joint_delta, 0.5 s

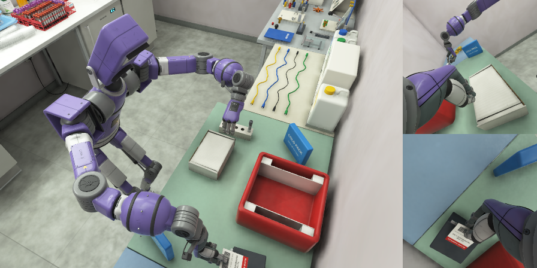R joints 125 44 -97 59 -88 63 6, 728 -344 100, 87 14 -47, -47 -8 -88, 0, tips 15 39 124, 23 50 125, 6 51 124, -10 41 58. L joints 109 48 -65 86 115 -76 -49, 541 140 139, 1 -14 -99, -9 99 -14, 0, tips 15 -42 124, 21 -51 126, 5 -51 125, -12 -51 122. Torso joints 375. Base. Camera 772 -593 993, -28 59 -76, 90 43 0

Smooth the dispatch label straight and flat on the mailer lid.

R543494514490506553494500t501509497i499496498m500498499r500500499 Lt501496499i499504499m499501500r500500500
